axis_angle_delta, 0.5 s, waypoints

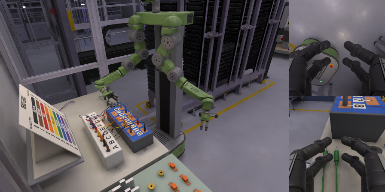R 474 -33 877, 0 91 -42, 100 0 0, 16, tips 19 -16 147, 18 16 147, -18 16 146, -18 -16 147. L 4 490 669, 0 1 -100, 89 47 0, 24, tips 18 20 146, 18 -20 147, -18 -20 147, -18 20 147. Base. Camera 1034 1013 1586, -56 -67 -49, -75 66 -6

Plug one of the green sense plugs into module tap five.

right position: -0.1 -0.1 -3.1; rotation: -0.08 0.07 -0.99 0.5; gripper: 1.6; index: 0.0 0.0 0.0; middle: 0.0 0.1 0.0; ring: 0.0 -0.1 0.0
left position: 0.0 0.0 0.0; gripper: 2.3; index: 0.0 0.0 0.0; middle: 0.0 0.0 0.0; ring: 0.0 0.0 0.0
base: 0.0 0.0 0.0
